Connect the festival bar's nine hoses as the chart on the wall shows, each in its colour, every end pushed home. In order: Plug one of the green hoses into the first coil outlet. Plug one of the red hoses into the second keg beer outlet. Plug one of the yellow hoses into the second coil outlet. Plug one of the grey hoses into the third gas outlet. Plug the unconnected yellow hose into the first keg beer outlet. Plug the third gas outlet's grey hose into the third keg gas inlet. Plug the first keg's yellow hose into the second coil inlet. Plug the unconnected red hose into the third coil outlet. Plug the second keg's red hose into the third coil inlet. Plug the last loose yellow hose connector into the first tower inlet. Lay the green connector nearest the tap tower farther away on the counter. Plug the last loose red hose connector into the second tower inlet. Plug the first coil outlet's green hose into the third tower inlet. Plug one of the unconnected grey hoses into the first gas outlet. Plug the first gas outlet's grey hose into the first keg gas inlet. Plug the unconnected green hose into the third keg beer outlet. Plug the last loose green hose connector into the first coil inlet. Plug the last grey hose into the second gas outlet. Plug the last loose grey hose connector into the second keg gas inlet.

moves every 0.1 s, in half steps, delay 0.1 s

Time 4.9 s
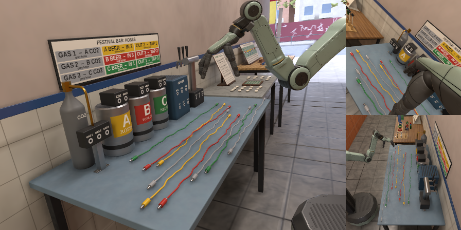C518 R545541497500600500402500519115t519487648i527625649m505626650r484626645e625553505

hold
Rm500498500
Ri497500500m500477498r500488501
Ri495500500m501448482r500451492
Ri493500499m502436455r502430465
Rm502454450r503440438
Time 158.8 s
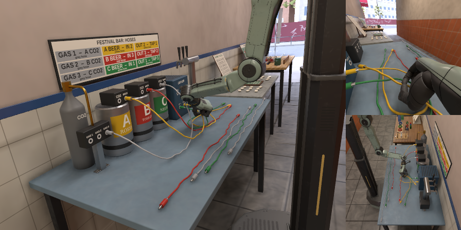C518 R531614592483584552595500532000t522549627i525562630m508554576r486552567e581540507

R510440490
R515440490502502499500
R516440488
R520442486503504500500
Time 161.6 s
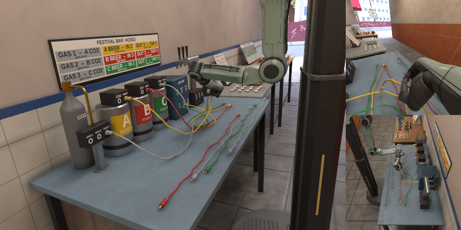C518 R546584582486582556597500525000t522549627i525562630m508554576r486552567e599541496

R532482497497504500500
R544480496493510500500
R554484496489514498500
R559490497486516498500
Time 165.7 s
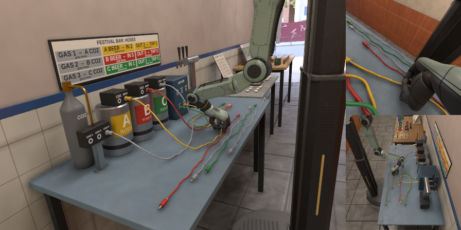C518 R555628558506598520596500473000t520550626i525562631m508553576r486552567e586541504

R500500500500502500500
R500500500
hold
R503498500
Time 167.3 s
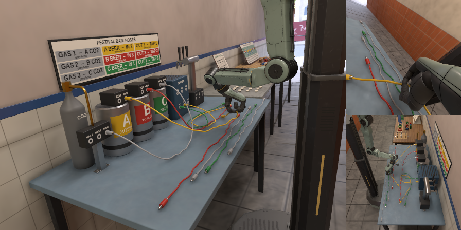C518 R578607561499600510600501501000t520550626i525562631m508553576r486552567e604540489

R500498497503500498500
R471512494506500498500
R450524492509500499500
R440532489510500500500
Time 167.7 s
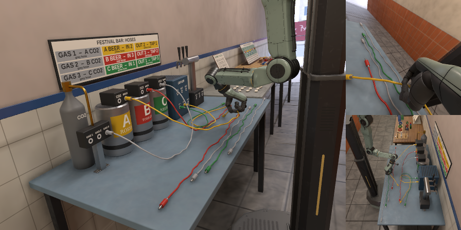C518 R576608561500599513600500501000t520550626i525562631m508553576r486552567e605540488

R438538485513500501500
R442542485513500501500
R445548485514500502500
R451552486512500503500
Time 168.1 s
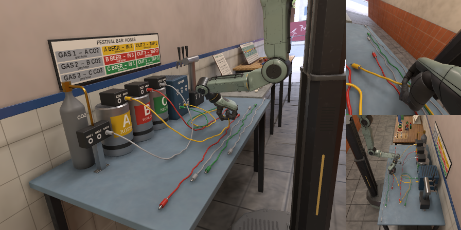C518 R563616558501597523600499500000t520550626i525562631m508553576r486552567e602541494

R462546488508498501500
R475538489504500502500
R484530492501500502500
R489520495
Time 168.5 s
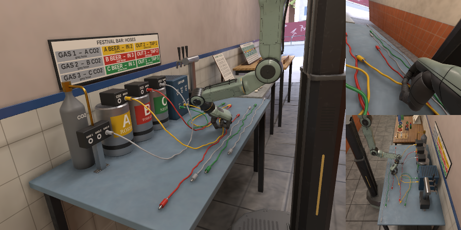C518 R556626556501596530600499500000t520550626i525562631m508553576r486552567e596541498

R493510497
hold
hold
hold
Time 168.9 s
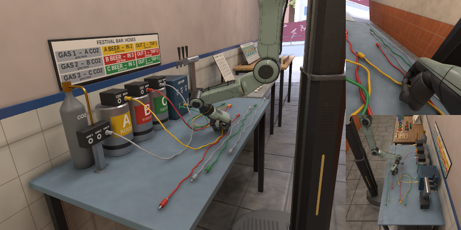C518 R554628555500596529600499501000t520550626i525562631m508553576r486552567e594541499

Rm500501500
Rt505514492i504484488m500500502r500499501
Rt503502498i501497495m500497504r500498505
Rt502490502i499510499m500497509r500496509
Rt503488502i499512499m500499507r500498508
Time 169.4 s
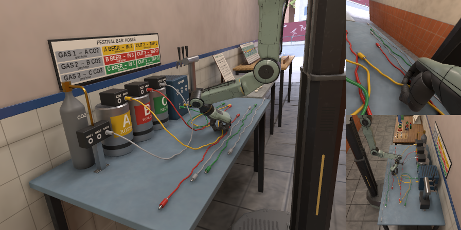C518 R554628555500596529600499501000t519549626i525565631m508552579r486550571e594541499

Rt504486504i499512500m500501505r500499507
Rt501493502i499506501m500500503r500500504
Rt500498501i500501501m500501505
Rt499501500i500499500
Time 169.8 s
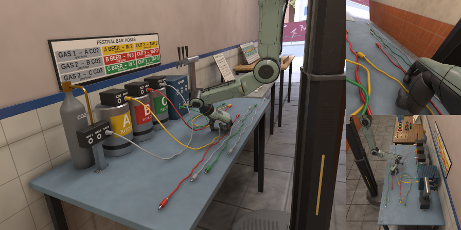C518 R554628555500596529600499501009t523536629i524577631m508551586r486548579e594541499

hold
hold
R500494500
R500484500
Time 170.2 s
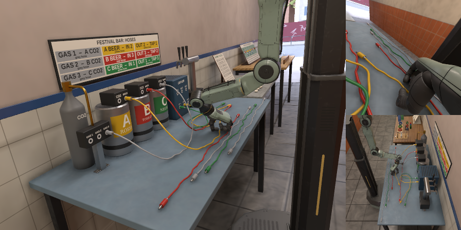C518 R554628555500596529600499501009t522537629i524576630m508553589r486548579e594541499

R500472500
R500464500501500502500
R502458506
R503456515
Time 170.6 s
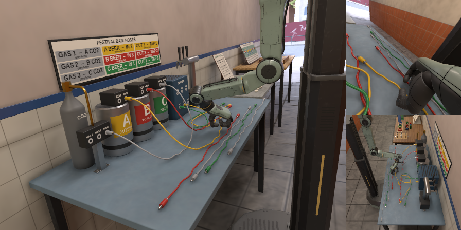C518 R554621555499596530600500501009t522537629i524576630m508553590r486548579e597541498

R507460541503502498500
R513464570508504497500
R517472593513506498500
R522484607518508497500
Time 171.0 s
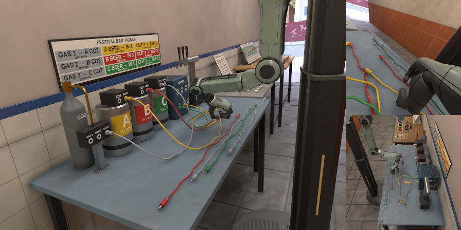C518 R557613567501595533600499499009t522537629i524576630m508553590r486548579e596541498

R523498601518506497500
R522512585515504497500
R517522562510502497500
R509526540
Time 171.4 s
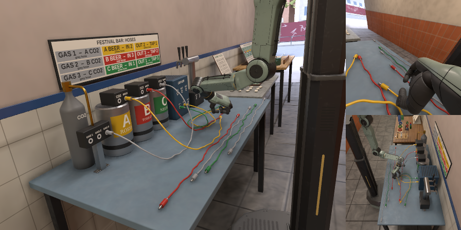C518 R562613587504591542600498495009t522537629i524576630m508553590r486548579e590541503

R503522522504500499500
R501514512
R501506504
R500502503
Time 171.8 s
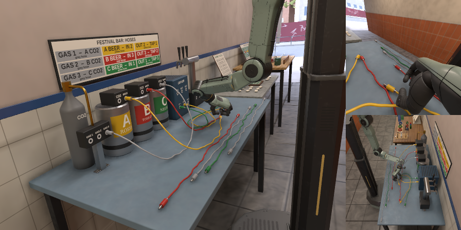C518 R563617592504590544600498495009t522537629i524576630m508553590r486548579e587541507

hold
hold
R499512513501500504500
R500522524500498507500
R503530532500498510500
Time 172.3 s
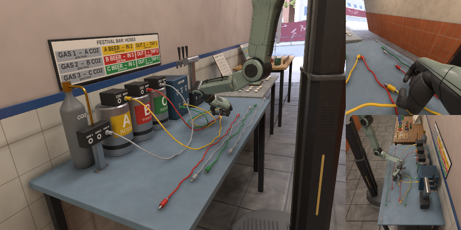C518 R562618593503590544600499495009t522537629i524576630m508553590r486548579e586541507

R503536532500498514500
R501536526501498512500
R501530519
R500520510500500503500
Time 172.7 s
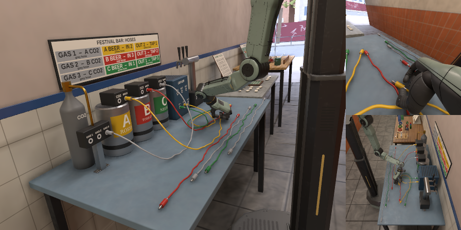C518 R563626600495590544600508496009t522537629i524576630m508553590r486548579e584540511

R501514504
hold
R501510502
hold
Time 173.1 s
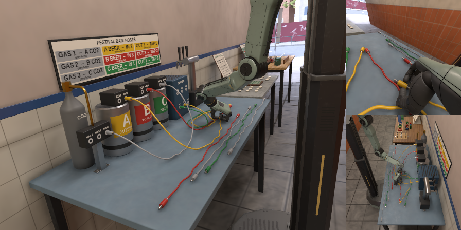C518 R562628601493589544600509497008t522537628i524576630m508553590r486548579e584540512

Rt501501501
Rt501500501i500499501
Rt500504501i500496501
R500508503
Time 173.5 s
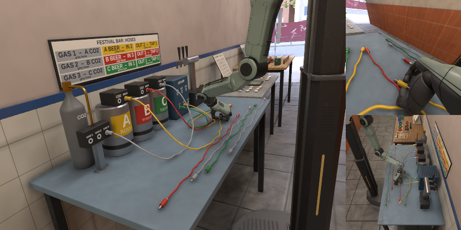C518 R562628601493589544600509497008t522537628i524576630m508553590r486548579e584540512

Rt500499501i500496501
Rt500499500i499500500
Rt501507497i501493497m500500498r500500498
Rt502517493i503485492m500499496r500500496
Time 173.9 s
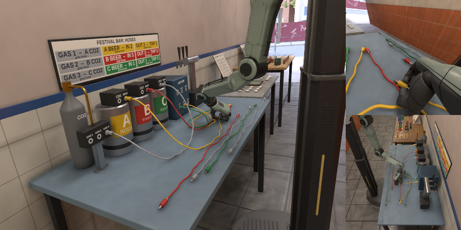C518 R562628601493589544600509497005t522538628i524571630m508553590r486548579e583540512

Rt503523489i504481488
Ri504482489m500500496r500500496
Rm500500496r500500497
R503506498m500500496r500500497
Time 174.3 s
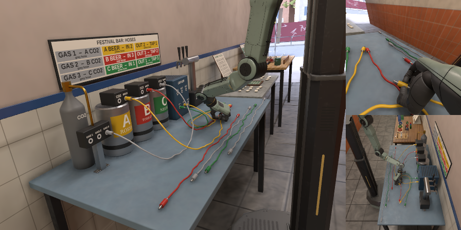C518 R562628602493589544600509496000t522541626i525569629m508552585r486549575e583540513

Rt503521490i504481489m500500496r500501497
Rm500500496r500501497
hold
Rm500501497r500501497
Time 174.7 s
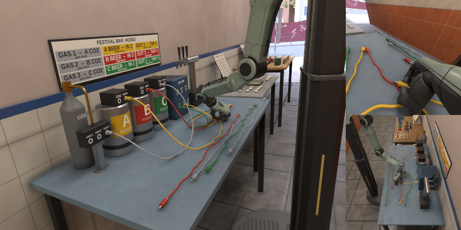C518 R562628602493589544600509496000t522541627i525569629m508552580r486549571e583540513

hold
hold
R501486494m500501498r500502499
R496462491500498500500
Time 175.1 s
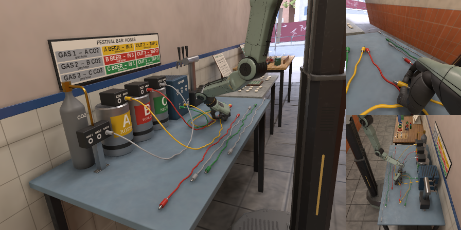C518 R562628602493589544600509496000t522541627i525569629m508553577r486550568e583540513

R491442494499486506500
R490434497497474510500t504521489i504479487
R488434504497464512500
R484442512496456515500
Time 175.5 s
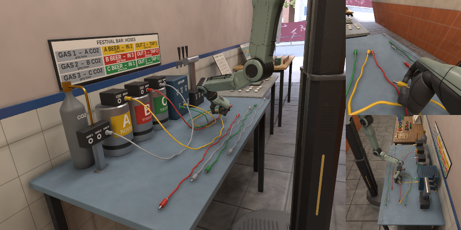C518 R560617600486590542599513506001t521542627i525569630m508554575r486552568e589541506

R478448521497452512500
R471452525497452512500
R463456531495452511500t504519490i503482489r500500499
R458458535496452508500t503515493i502486492m500501499
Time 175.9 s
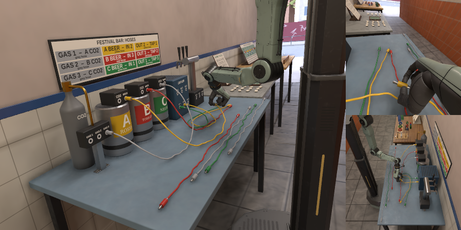C518 R554605604464589530589523538000t521542627i526569630m508554575r486552568e594541499

R449458539495452506500t503511496i502489495
R441458545495454506500t503510496
R430458550493456505500t503513494i499487493m500500501
R422458556494458502500t504516492i501485491m500499501
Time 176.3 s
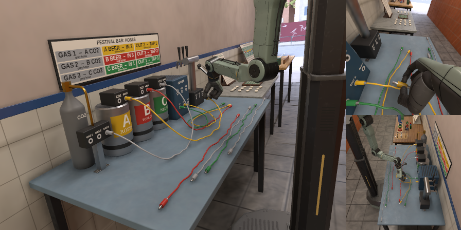C518 R543596611452587511569530566001t521541628i527569631m508555575r486552567e591541506

R422464553494464502500t504518491i502483490
R428474547495474503500t504520489i504481488
R441482535498486501500t505522488i504480487
R456490524
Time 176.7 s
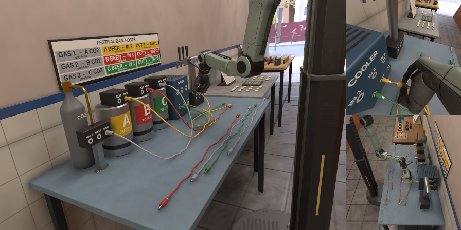C518 R526589622450586493548534581001t521542628i527569631m508554576r486552567e582538522

R472496515500500500500t505521488
R483498510t504517491i503484490m500500499
Rt503513494i502488493m500501499r500500499
R498500501t503510496i501491495
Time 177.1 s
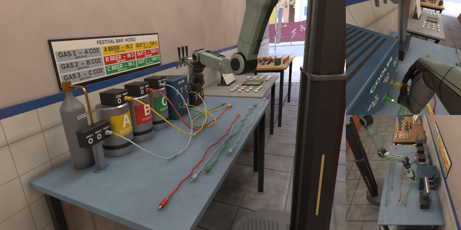C518 R519587626451587492547534582001t521542628i525569630m508554575r486552567e578536528

R500500500r499500500
Rm500500501r500500501
hold
hold
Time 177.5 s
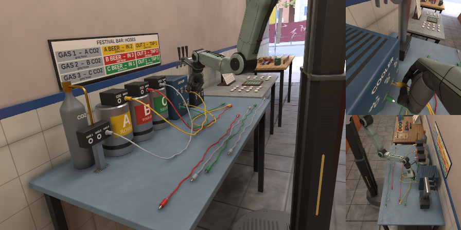C518 R518587626450587492547534582001t521541628i524569631m508555575r486552567e578536529

R493502505
R487506509
R486504508
R487502507
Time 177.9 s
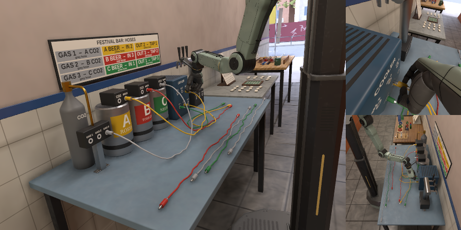C518 R517588628451587492547534582001t521541628i524569631m508555575r486552567e577535530

R489498505
R491498504
R491496504495500493500
R492494503495500489500
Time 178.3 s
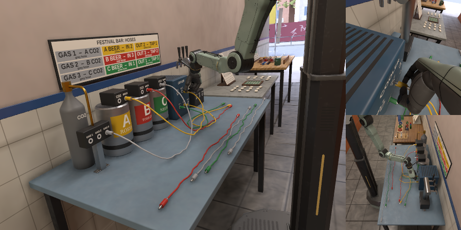C518 R514588629451587492547534581001t521541628i524569631m508555575r486552567e575534532

R492494503496500491500t502512494i502489494m500499500
R491498501t503514493i503487493
R492496506t503516492i503485491
R493496507t504518491i504483490
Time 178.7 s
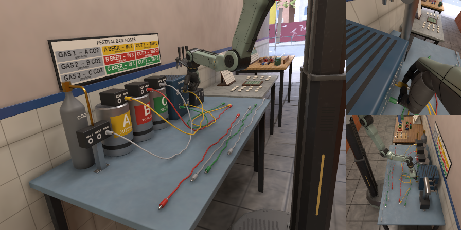C518 R513587629456589490549534580001t521542628i525569631m508554576r486552567e572532535

R492498506t504520489i503481488
R491502504t505522488i504479487
hold
Ri504479486
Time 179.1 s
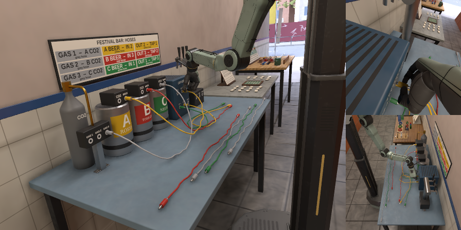C518 R513587630456589490549534580000t520542628i525569631m508554575r486552567e572532536

hold
hold
R493496500499504498500
R490494500498506497500
R485492503499504498500
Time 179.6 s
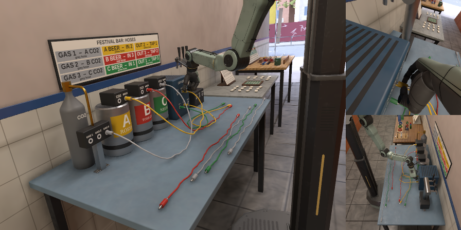C518 R513587630456589490550534579000t520542628i525569631m508554575r486552567e571532536

R480492510
R475496513
R472498513
R470496514
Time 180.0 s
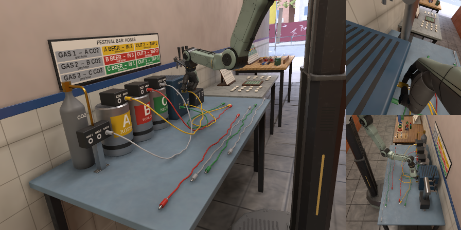C518 R511587630457590490553534578000t518543628i525570631m508554575r486552567e569530538

R475496513
hold
R480492510
R489494505
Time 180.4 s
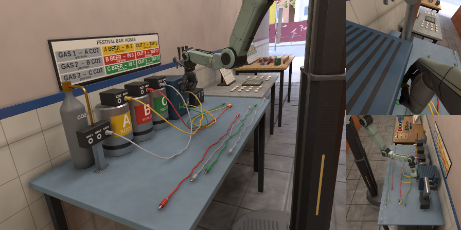C518 R510587631457590490553534578000t517543627i525570631m508554575r486552567e568530539

R500496500
R505498497
R508498494
R508498494
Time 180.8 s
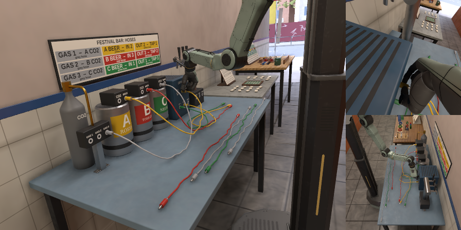C518 R510587631456589490552534578000t518543628i525570631m508554575r486552567e570531537

R508500497
hold
R508498497
Rt504516492i503483490
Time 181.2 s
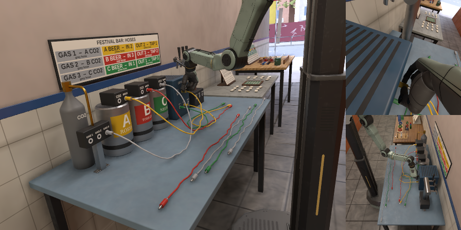C518 R511587630456589490552534579000t520543628i525569631m508554575r486552567e570531537

R504498499t501506497i500494497
R504498499t500500499i501500500
Rt500499500i501501500
R503498498i501501500
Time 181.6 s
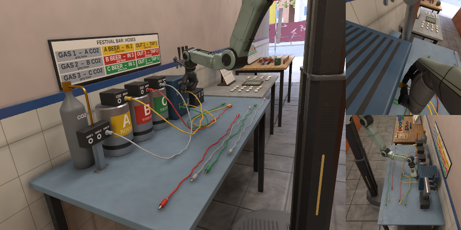C518 R511587631456589490552534579002t519541628i525570632m508554575r486552567e570531537

R503496498t500499500i500501500
R506492498t500497500i500503500
R513486498t501495500i499506499m500499504r500498504
R519480496t502497500i499505499m500499507r500498506
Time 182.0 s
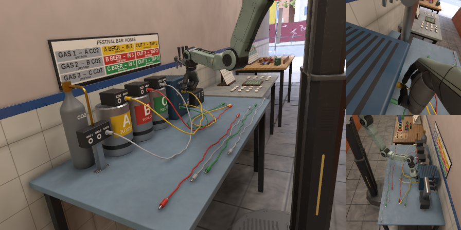C518 R512585630456589490552534578005t519539628i525572631m508554576r486552567e570531537

R527472486i499502499m500500507r500499506
R534466476500500497500m500500507r500499507
R540460452503494493500t501500500m500500507r500499506
R540456425503488490500r500498505
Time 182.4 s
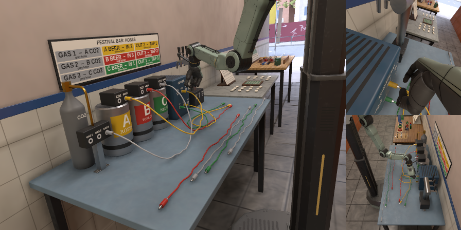C518 R519579626458590491552533579008t521537628i524576630m508553585r486550576e574533533

R534458402505480489500m500500503r500499503
R526466388507474485500
R517474380506472484500
R511480377503470483500m500500501
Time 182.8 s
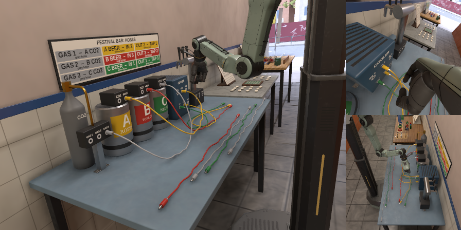C518 R526570604468594490542524588008t522537628i524576630m508553589r486548580e581539518

R501486377503470483500
R495492376501468484500
R491496377500466486500
R486500377498466487500
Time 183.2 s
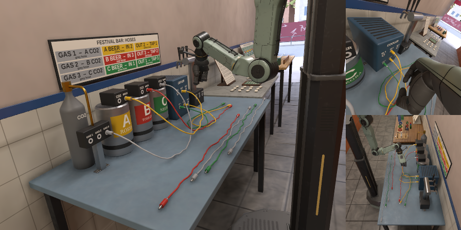C518 R527567577482598488523516596008t522537628i524576630m508553590r486548580e591541502

R480502379496466488500
R476504380495466489500
R473508379494466492500
R470510379494466495500
